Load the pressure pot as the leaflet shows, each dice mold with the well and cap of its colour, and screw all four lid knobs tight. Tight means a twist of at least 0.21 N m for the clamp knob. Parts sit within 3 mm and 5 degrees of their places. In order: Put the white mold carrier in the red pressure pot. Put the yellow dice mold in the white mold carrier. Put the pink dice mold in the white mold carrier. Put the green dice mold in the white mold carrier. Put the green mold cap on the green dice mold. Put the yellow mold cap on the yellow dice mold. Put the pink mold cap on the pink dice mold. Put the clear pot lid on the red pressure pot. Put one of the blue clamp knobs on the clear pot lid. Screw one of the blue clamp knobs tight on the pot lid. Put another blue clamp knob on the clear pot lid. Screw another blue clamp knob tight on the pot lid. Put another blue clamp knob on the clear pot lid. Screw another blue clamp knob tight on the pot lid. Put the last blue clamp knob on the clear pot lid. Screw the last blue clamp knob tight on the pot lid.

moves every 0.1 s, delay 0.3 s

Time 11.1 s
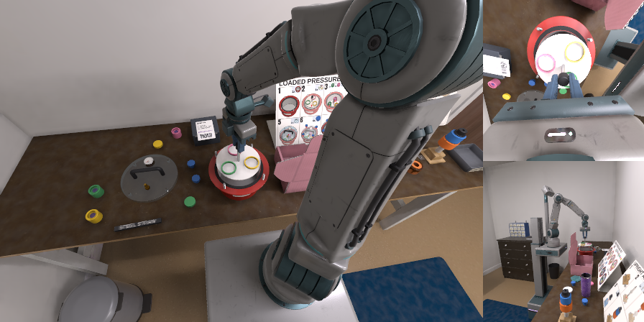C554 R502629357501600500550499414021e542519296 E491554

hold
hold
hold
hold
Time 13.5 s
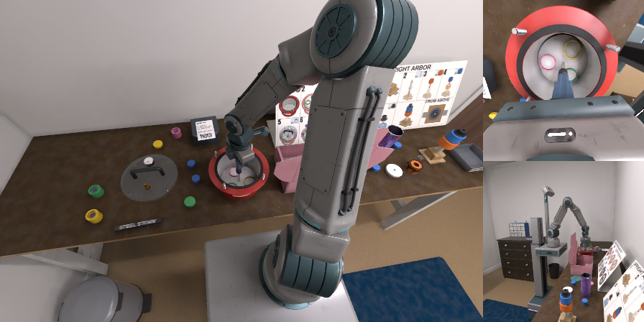C554 R503660359501600500548499412000e544531322 E491554

R502500500500500500540
hold
R502502500
R501506500
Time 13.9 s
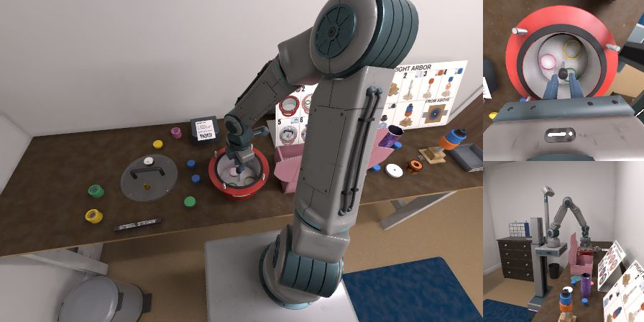C554 R503660358501600500548499412036e544531321 E491554

R501511500
R501515500
R501515499
R501513499
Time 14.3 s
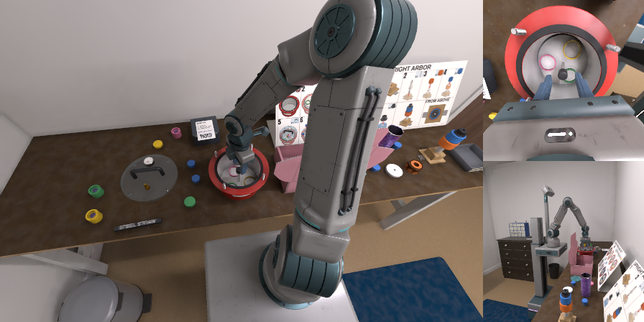C554 R503661359501600500548500412046e543531322 E491554

R501510499
hold
hold
R502500500500500500460
